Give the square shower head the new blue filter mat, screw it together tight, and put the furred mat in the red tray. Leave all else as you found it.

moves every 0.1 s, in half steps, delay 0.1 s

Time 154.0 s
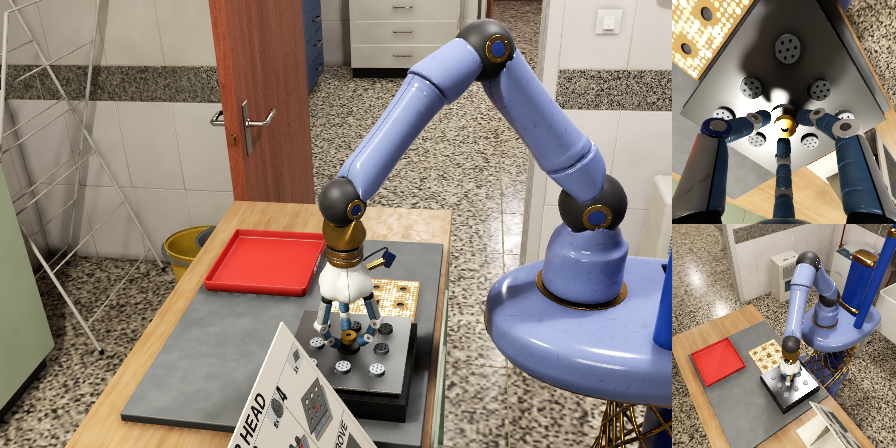C528 R496682488500600500522500402034t500475646i521512647m478512646e553573523

R500500500500380500500
R500500500500380500500
R500500500501380502500
R501500502501388502500
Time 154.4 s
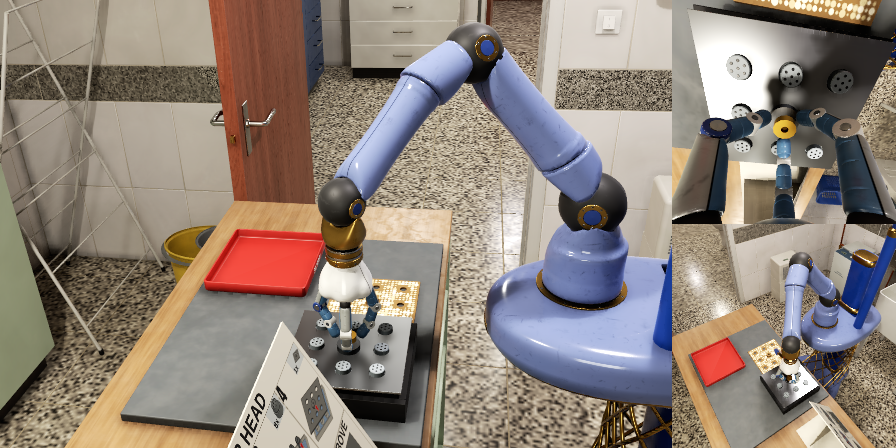C528 R496682488500600500589500455034t500475646i521512647m478512646e550575530

R501500502500428500500
hold
R500500500500496500500
hold
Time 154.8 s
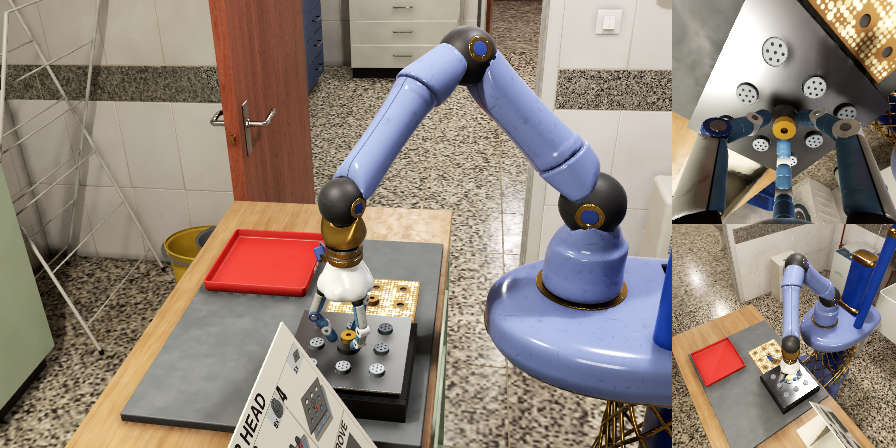C528 R496682488500600500600500496034t500475646i521512647m478512646e548578534

Rt500502500i497498500m502499500
R500498500500504500500t500504500i495497500m504498500
R500498500500506500500t500504500
R500498500500506500500t500504500i495497500m504498500
R500498500t500504500i495497499m504498500
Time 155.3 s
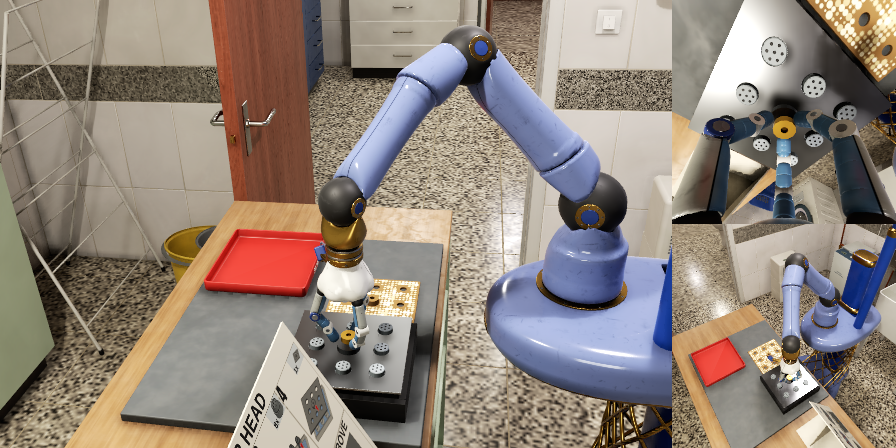C528 R496682488500600500600500494027t500478646i518510647m481511646e549577534

R502498499500504500500t500504500i499499499m504498500
R502498499500510500500t500504500i500500499m500501500
R500498500500526500500t500503498i493497497m505497497
R500500500500548500500t500507497i487494495m510494495
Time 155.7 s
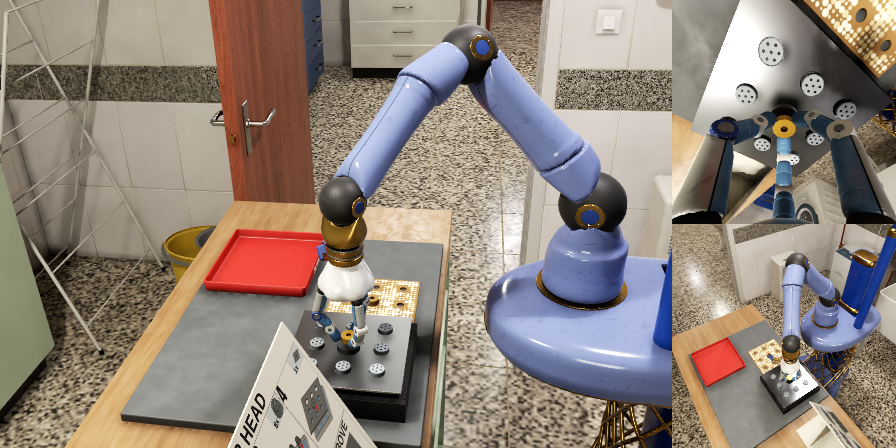C528 R496682488500600500599500490023t500481647i517509647m483510647e549577534

R502500499500580500500t500508495i485492493m513492493
R500498500500606500500t500507497i487495495m510493495
R499498498500620500500t500508497i486495494m511492494
R499498498500622500500t500509496i485495493m513491493
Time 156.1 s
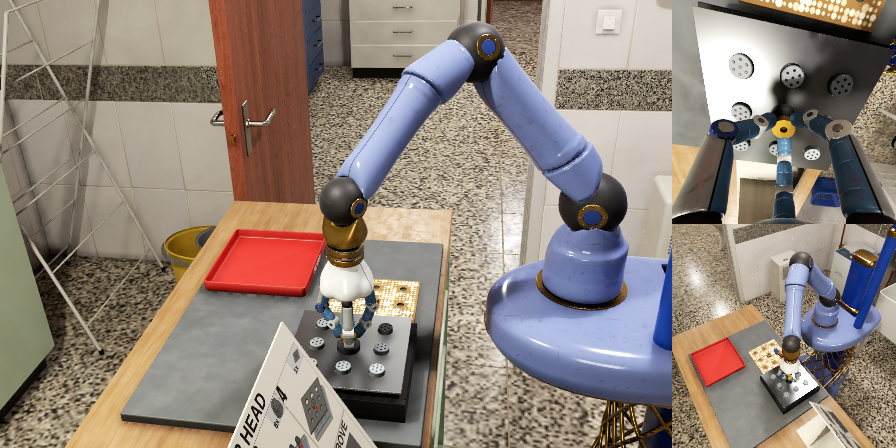C528 R496682488500600500580500440021t500482646i516507647m484510646e551575529

R497498499500622500500i484494492
R497498499498622501500
R497498499498622501500
R498498501500622500500i484495492
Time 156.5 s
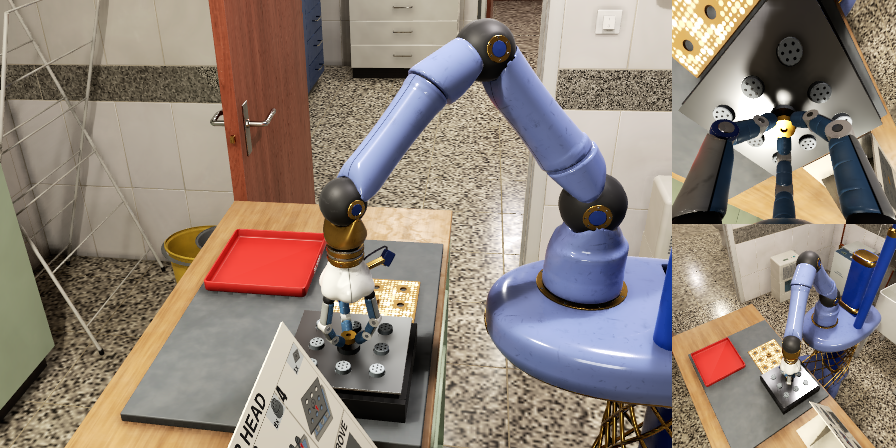C528 R496682488500600500504500400020t500482646i516508647m484510646e553572522

R498498501500622500500
R498498501500624500500
R498498501498624501500
R498498501498622501500
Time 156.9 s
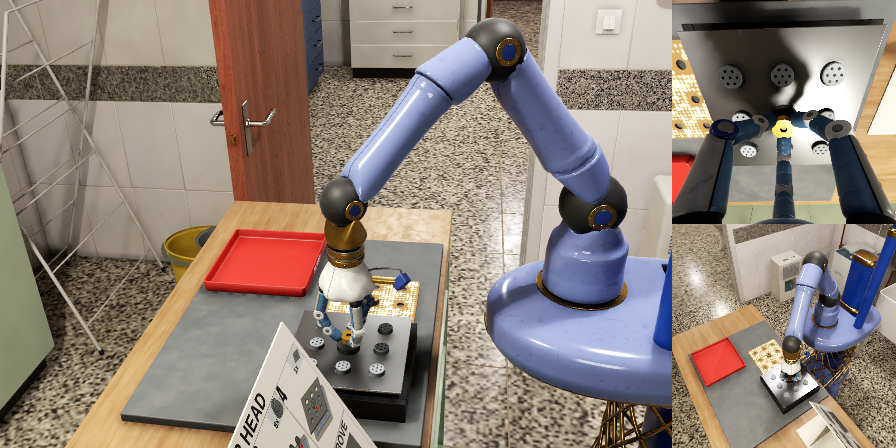C528 R496682488500600500425500434020t500482646i516508647m484510646e555571515

R499498503500620500500
R499498503500622500500i484496493
R499498503500622500500
R499498503500622500500
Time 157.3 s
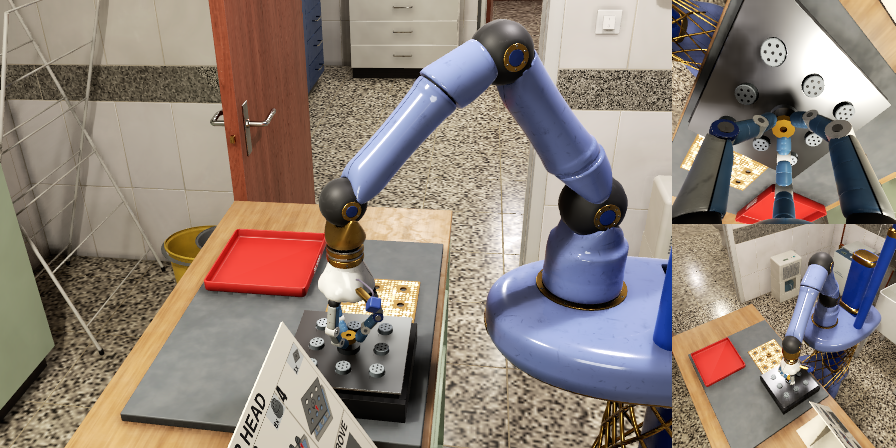C528 R496682488500600500401500517020t500482646i516508646m484509646e557570510

R499498503500622500500
R501498502498622501500
R501498502498622501500
R501498502500622500500
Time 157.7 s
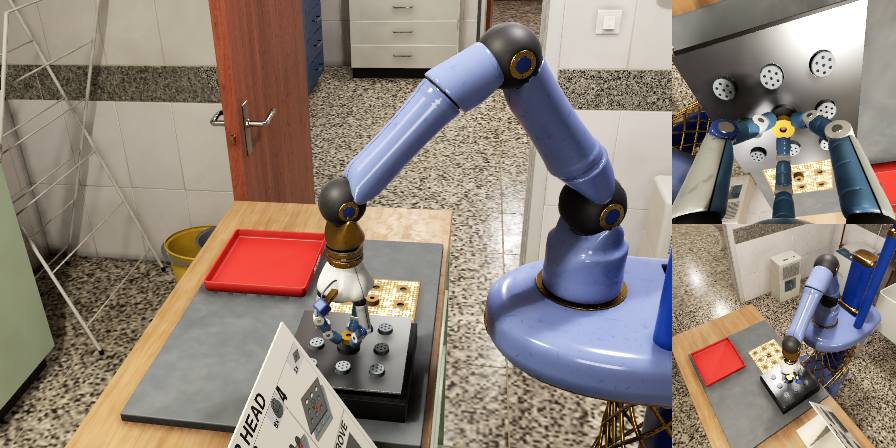C528 R496682488500600500451500587020t500482646i515508647m483509646e559570504

R501498502500622500500
R502498499500622500500
R502498499500622500500
R502498499500614500500
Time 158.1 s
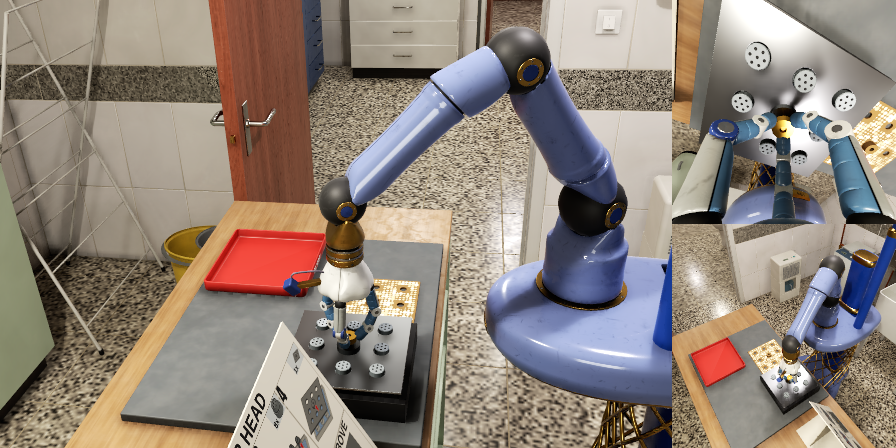C528 R496682488500600500537500593020t500482646i515508647m483509646e560571499

R502498499500572500500
R500498500500528500500
Rt500508496i486498494m512493494
Rt500507497i488498495m510494495
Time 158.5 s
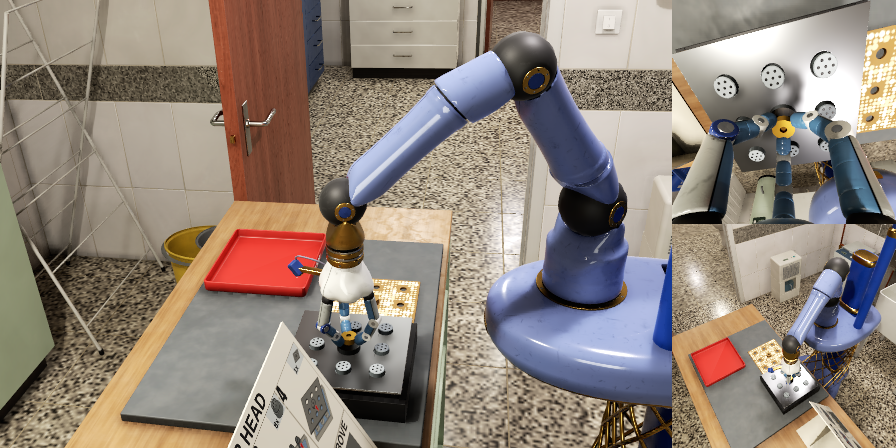C528 R496682488500600500580500560020t500482646i515508647m483509646e561571495

Rt500506497i489498495
hold
R502496499
hold
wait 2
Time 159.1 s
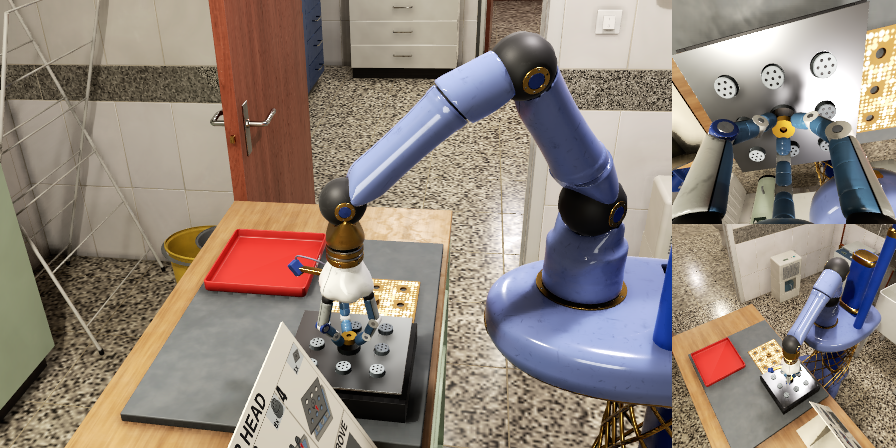C528 R496682488500600501580500560021t500482646i515509647m483509647e561571495

R502496499498504501500t500503499i494499498m506497498
R502496499498506501500t500501500i499500500m501500500
R500496500500504500500t500499500i501500500m499500500
R500498500500496500500t500498500i501501500m498500500
R500500500500468500500t500498499i501501499m498501499
